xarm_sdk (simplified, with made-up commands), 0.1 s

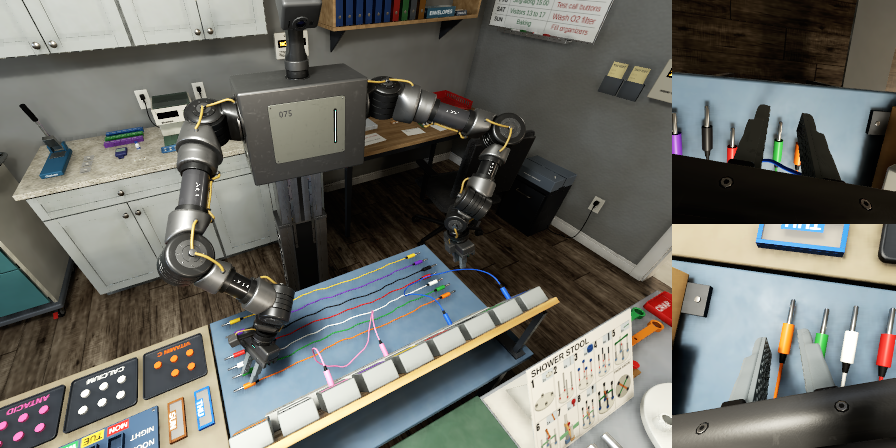R 479 -319 55, 24 -47 -85, -89 -45 0, 27. L 376 458 104, 11 23 -97, 99 -5 10, 27. Base. Camera 954 -229 944, -72 27 -64, 36 93 -1
right.set_servo_cartesian([479.3, -319.4, 55.5, -179.9, -31.6, -63.5])
right.set_gripper_position(206)
left.set_servo_cartesian([375.9, 458.4, 103.6, 174.2, -13.7, 88.5])
left.set_gripper_position(211)
base.move(0.0, 0.0, 0.0)

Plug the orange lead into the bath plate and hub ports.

right.set_servo_cartesian([482.1, -320.5, 44.8, -180.2, -33.7, -63.3])
left.set_servo_cartesian([411.0, 446.0, 72.5, 167.8, -16.3, 89.8])
